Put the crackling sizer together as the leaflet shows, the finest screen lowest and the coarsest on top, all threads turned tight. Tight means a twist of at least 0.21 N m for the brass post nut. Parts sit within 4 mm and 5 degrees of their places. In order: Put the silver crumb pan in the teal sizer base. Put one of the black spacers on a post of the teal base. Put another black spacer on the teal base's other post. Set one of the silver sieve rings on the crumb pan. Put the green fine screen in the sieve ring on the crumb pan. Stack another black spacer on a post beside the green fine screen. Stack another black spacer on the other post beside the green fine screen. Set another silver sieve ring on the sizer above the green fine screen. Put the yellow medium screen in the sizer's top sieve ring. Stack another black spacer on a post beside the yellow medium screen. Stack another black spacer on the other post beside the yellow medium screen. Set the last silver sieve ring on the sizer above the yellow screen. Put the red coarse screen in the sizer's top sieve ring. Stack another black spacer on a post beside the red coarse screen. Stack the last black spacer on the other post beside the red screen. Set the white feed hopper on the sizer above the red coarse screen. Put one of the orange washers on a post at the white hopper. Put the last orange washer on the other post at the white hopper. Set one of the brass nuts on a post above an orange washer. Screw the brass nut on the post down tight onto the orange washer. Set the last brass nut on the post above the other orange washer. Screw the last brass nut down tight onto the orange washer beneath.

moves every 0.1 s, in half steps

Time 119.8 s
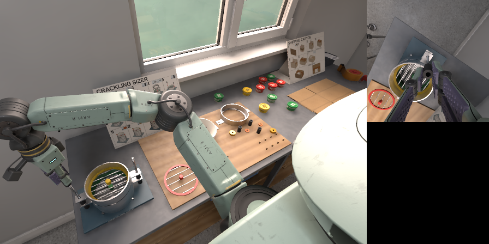C543 R415629324500600500412500548017e498586353

R500540500
R500558500
R500570500500500503500
R500574500
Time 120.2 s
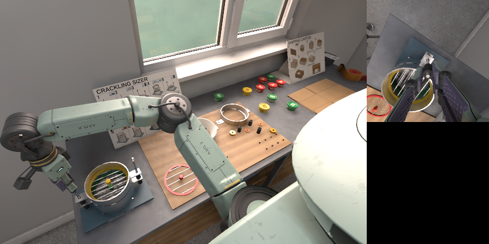C543 R415641324500600500412500548017e499591356

R500566500
R500550500
R501532502
R500514500
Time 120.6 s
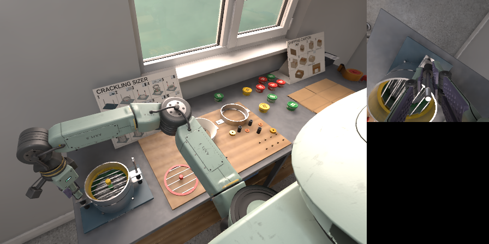C543 R415651324499600500412499548017e499596358

hold
R500502500
hold
R500502500500500500510
